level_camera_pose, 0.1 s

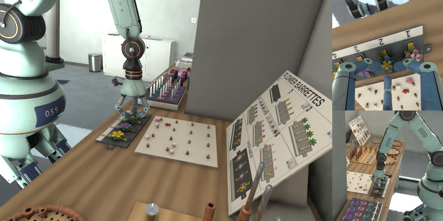R -98 344 703, 1 100 0, 86 -1 51, 31, tips 0 -24 133, 20 12 133, -20 12 133. Base. Camera 383, 3 41 91, 100 -8 0
R475586426501600500586499551031t500500500i500500500m500500500 B500500500

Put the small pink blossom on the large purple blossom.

R480581427501600500584499554033t500499500i502501500m498501500
